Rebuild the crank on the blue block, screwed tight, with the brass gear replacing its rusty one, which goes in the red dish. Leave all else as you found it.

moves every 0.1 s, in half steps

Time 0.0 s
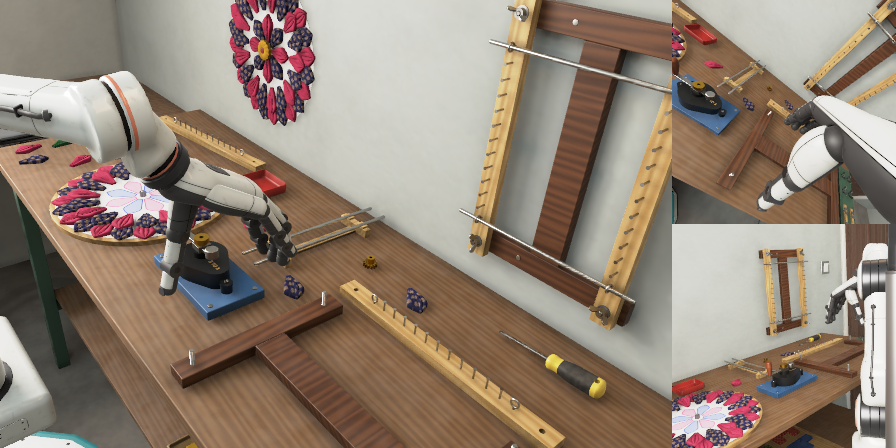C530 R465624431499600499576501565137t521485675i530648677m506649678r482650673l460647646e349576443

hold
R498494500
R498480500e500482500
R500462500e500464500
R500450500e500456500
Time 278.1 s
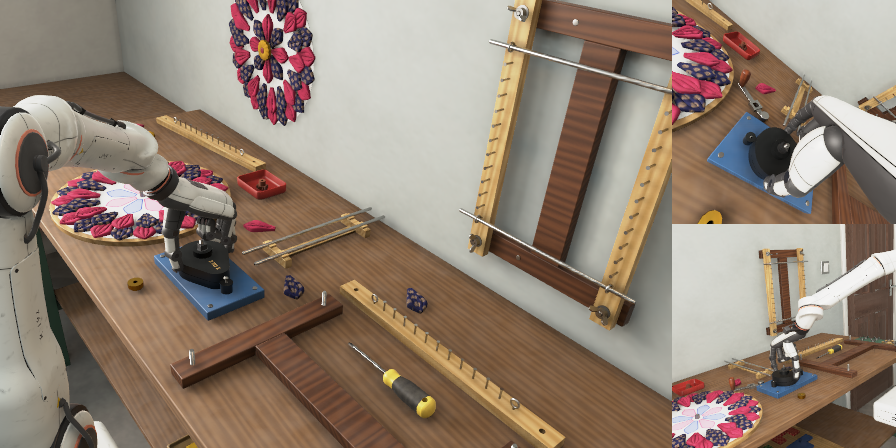C530 R444665500502600500577499564062t521510677i521622678m509564589r486561579l469560572e421562379

R500502498
hold
hold
hold
R500496498
R500492498
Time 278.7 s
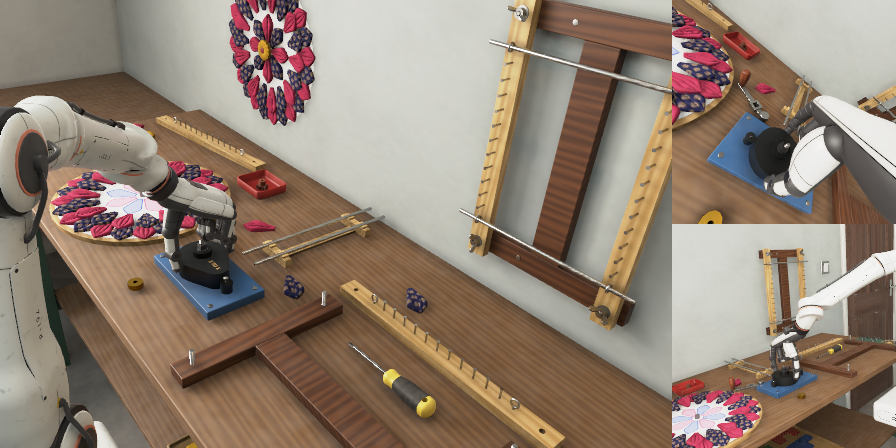C530 R444665500502600501577498564062t521510677i521622678m509564589r486561579l469560572e421562379

R502488498
R502486498
R500488498
R500492498
R500494498
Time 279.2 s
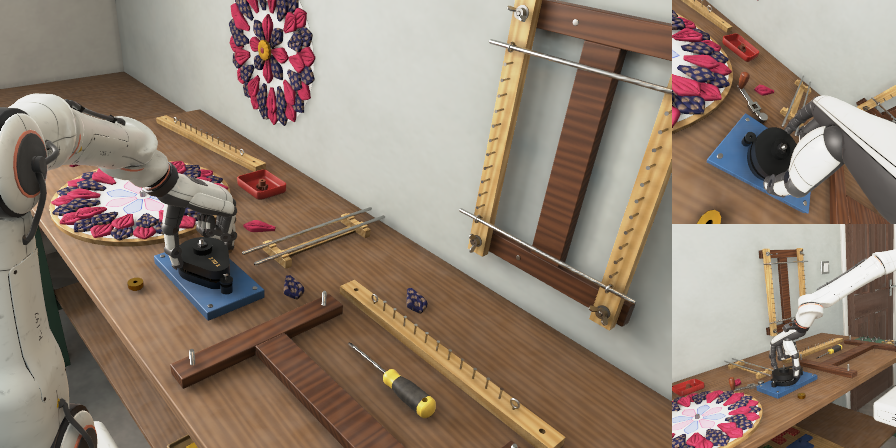C530 R444663500502600500577498564062t521510677i521622678m509564589r486561579l469560572e421562378

hold
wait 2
R500500498
R500504498
R500506498
R500506498
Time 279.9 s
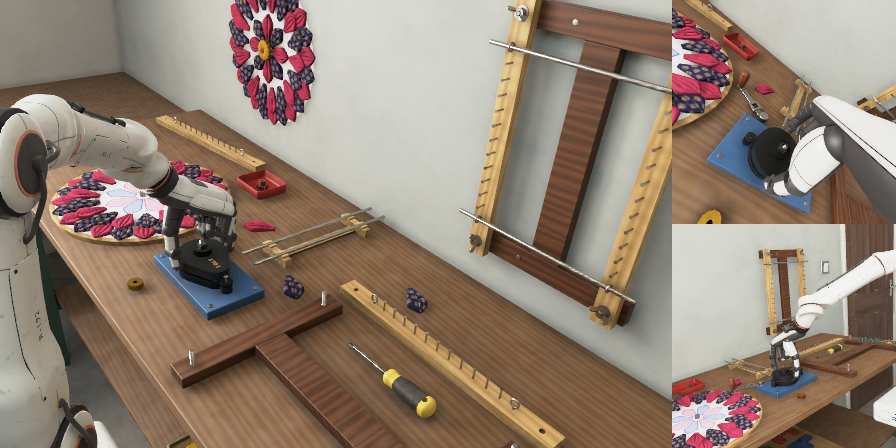C530 R444664500502600500577499564062t521510677i521622678m509564589r486561579l469560572e421562379

R500504498
R500504498
hold
hold
hold
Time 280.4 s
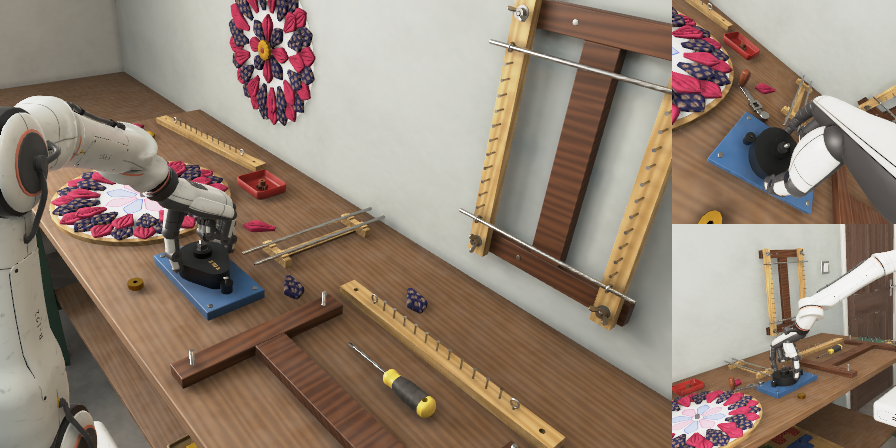C530 R444665500502600501577498564062t521510677i521622678m509564589r486561579l469560572e421562379

R500494498
R500490498
R500486498
R502486498
R502490500
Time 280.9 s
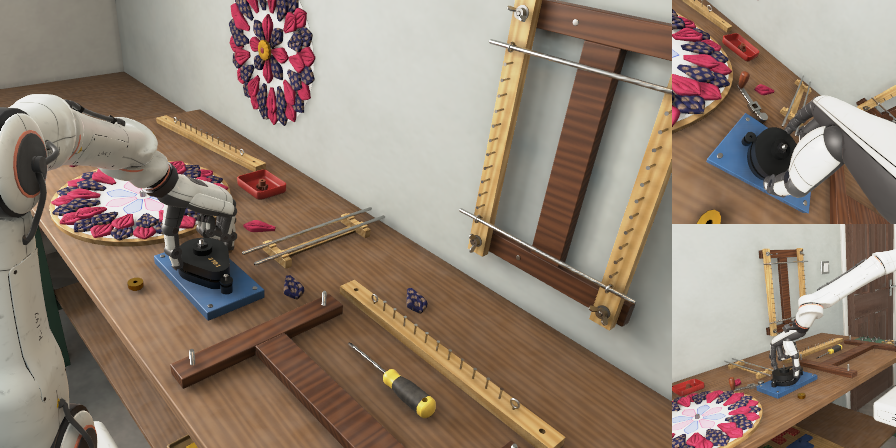C530 R444663500502600500577498564062t521510677i521622678m509564589r486561579l469560572e421562378

R500494500
hold
hold
Rt501542494
R500496498
hold
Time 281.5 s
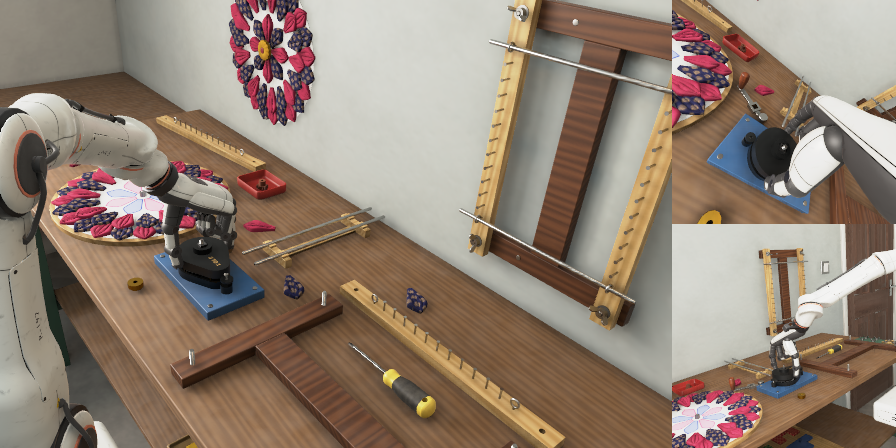C530 R444663500502600500577499564062t520510677i521622678m509564589r486561579l469560572e421562378

hold
R500500498
R500504498
R501506496
R500506498
R500504498
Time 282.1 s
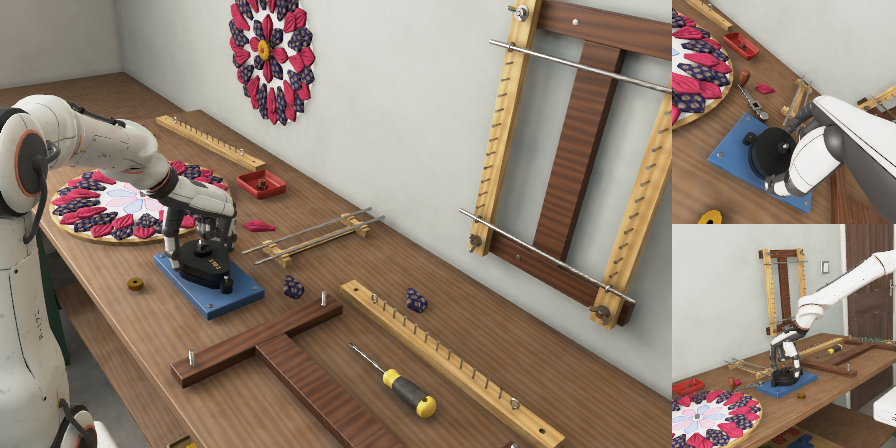C530 R444665500502600500577499564062t520510677i521622678m509564589r486561579l469560572e421562379

R500504498
hold
R500500498
hold
hold
R500494498
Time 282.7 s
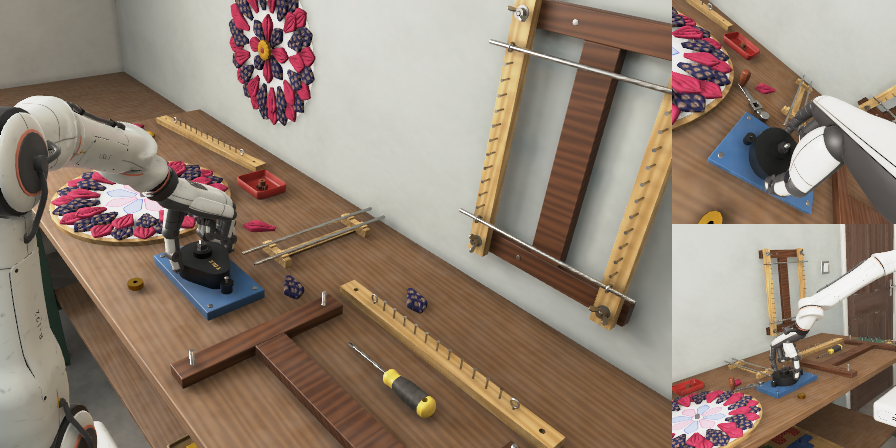C530 R444665500502600501577498564062t520510677i521622678m509564589r486561579l469560572e421562379

R500490498
R502486498
R502486498
R500490498
R500492498
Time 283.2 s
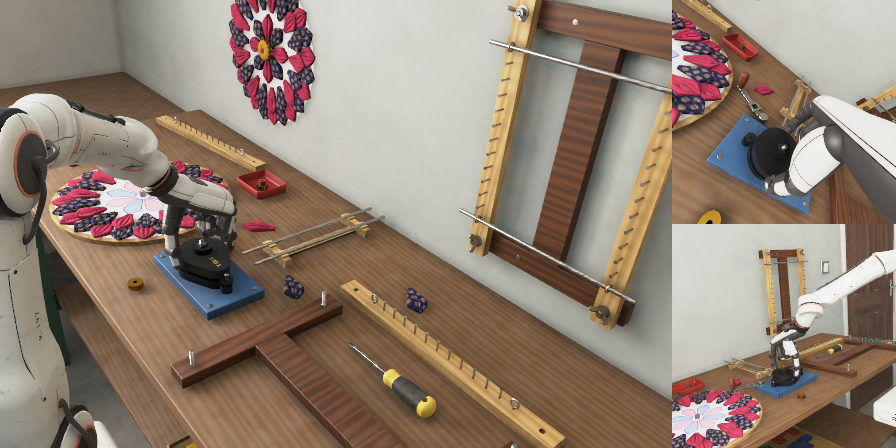C530 R444663500502600500577499564062t520510677i521622678m509564589r486561579l469560572e421562378

hold
R500496498
hold
Rt503542494
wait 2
R500502498
R500504498
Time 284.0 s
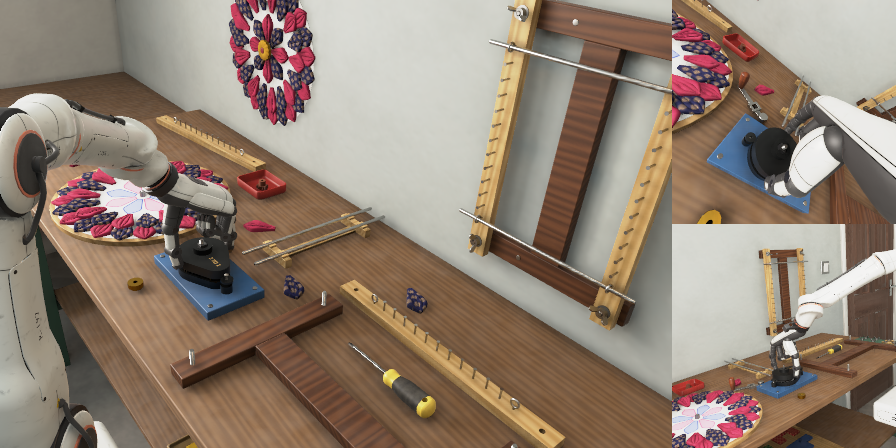C530 R444664500502600500577499564062t520510677i521622678m509564589r486561579l469560572e421562378

R500506498
R500506498
R500506498
R500504498
hold
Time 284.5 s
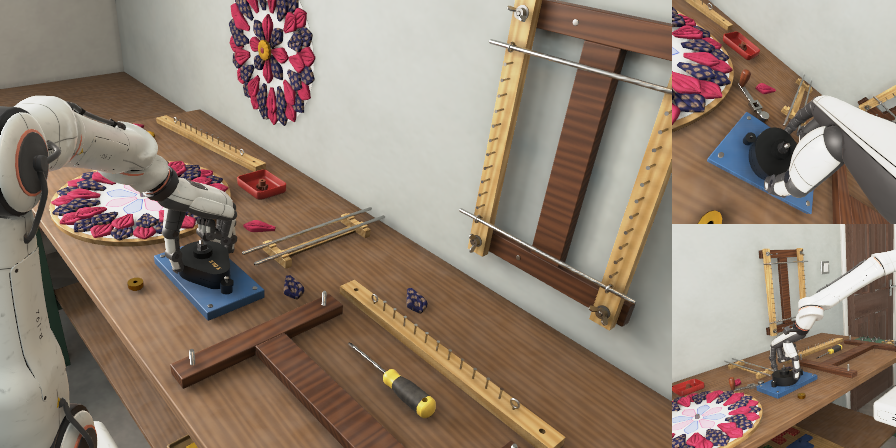C530 R444665500502600501577498564062t520510677i521622678m509564589r486561579l469560572e421562379

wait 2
Rt502521499i502479499
Rt500500501i500499500
Rt500499500i500501500
Rt500499500i500501500
Rt500499499i500501500
Rt500498500i500502500
Rt501492500i500507500m500498506r500498505l501497503
Rt501494500m500497510l500498504
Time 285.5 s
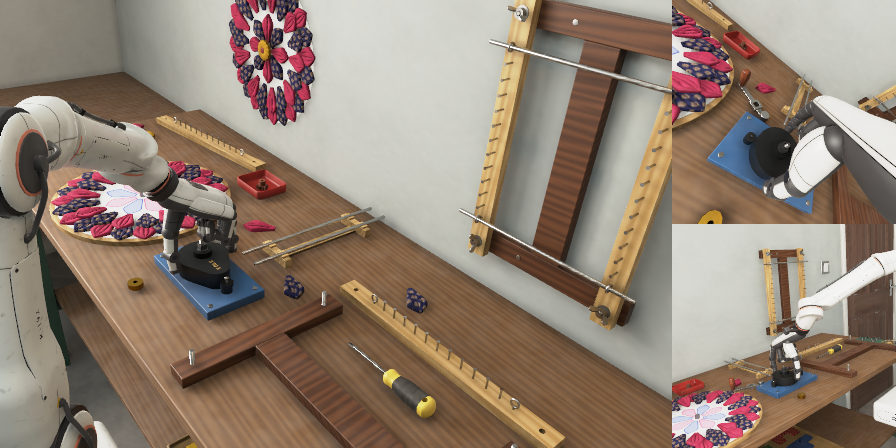C530 R444666500502600500577499564073t520502677i521630678m509563593r486559582l469558574e421562379

Rt501497500i500503500m500498511r500496506l501498508
Rt501500500m500500509r500499508l501499505
Rt501501500i501499500m500501506r500499506
Rr500501505l500500502
R500496498r500500503l500500502
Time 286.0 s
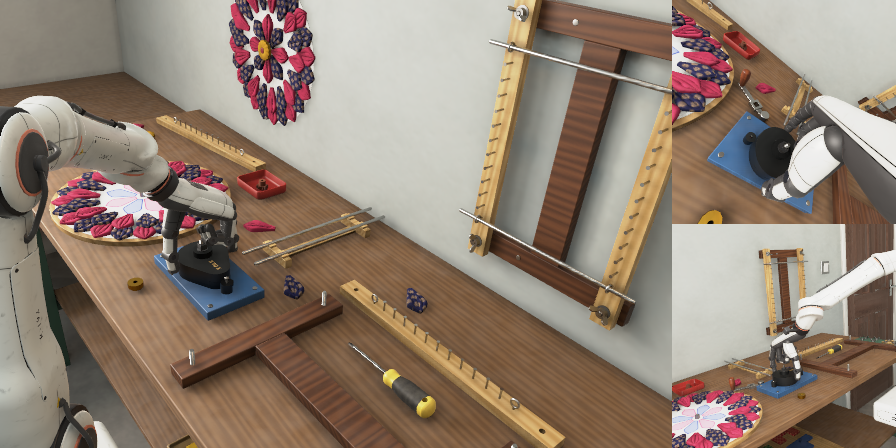C530 R444666500502600500577499564074t521502677i521631678m509562604r486557591l469556581e421562379

R500492498m500500501r500500503l501500502
R500486498l501500502
R500478498
R500480498l500499502
R500490498
